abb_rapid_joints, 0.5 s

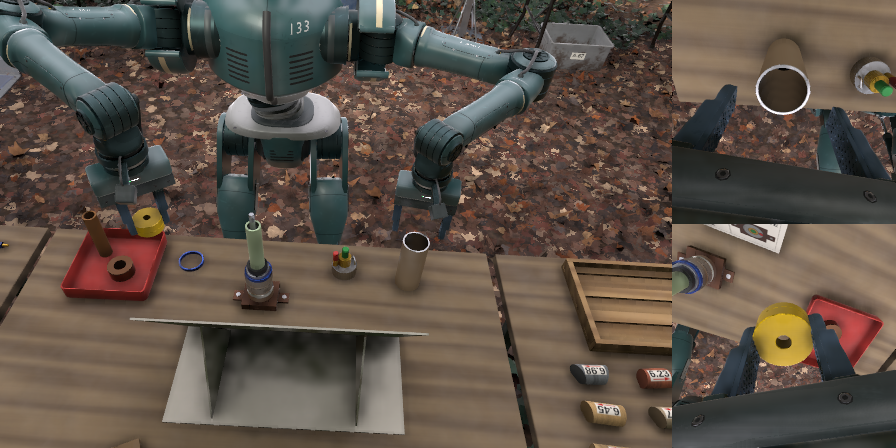R joints 116 34 -109 88 -68 86 18, 503 -165 1037, 0 2 -100, 52 -85 -1, 42. L joints 91 68 -91 115 -90 90 -145, 402 306 933, -2 1 -100, -20 -98 0, 78. Torso joints 367. Base. Camera 1058 124 1633, -69 2 -73, -1 100 4
T_ROB_R: MoveAbsJ [116.0,33.6,-109.5,87.7,-67.9,86.0,18.5], vmax, fine, tool0;
T_ROB_R: g_MoveTo 41.9;
T_ROB_L: MoveAbsJ [90.7,68.1,-91.0,114.7,-89.5,90.4,-145.2], vmax, fine, tool0;
T_ROB_L: g_MoveTo 78.4;
Set_torso [367.1];
Set_base [0.0,0.0,0.0];

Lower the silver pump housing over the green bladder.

T_ROB_R: MoveAbsJ [118.4,21.2,-106.4,91.8,-63.3,83.5,34.2], vmax, fine, tool0;
T_ROB_R: g_MoveTo 32.0;
